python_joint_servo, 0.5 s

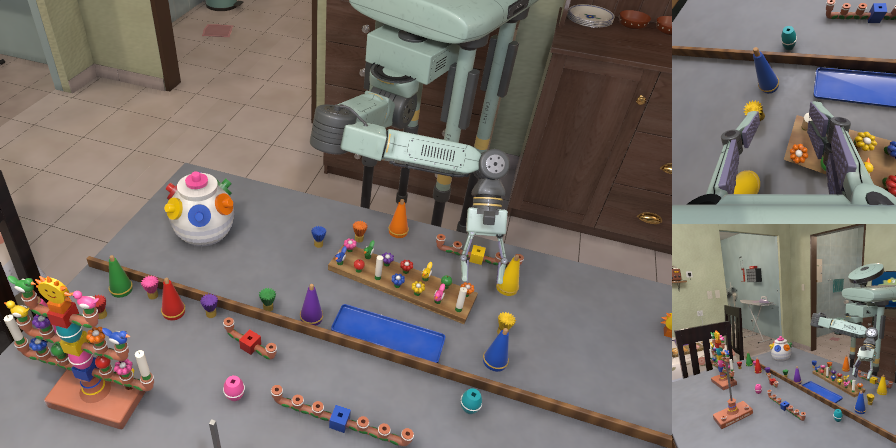R joints -5 108 -90 121 -117 84 104, 525 470 127, 55 38 -75, 48 -87 -9, 63. Torso joints 608. Base. Camera 1468 773 1085, -60 -45 -66, -63 78 3
arm.servo_j([-0.082, 1.878, -1.566, 2.113, -2.038, 1.458, 1.812])
arm.gripper.move(0.063)
torso.move(0.608)
base.move(0.000, 0.000, 0.000)

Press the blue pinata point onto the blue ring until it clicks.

arm.servo_j([-0.322, 1.829, -1.851, 1.961, -2.429, 1.489, 1.940])
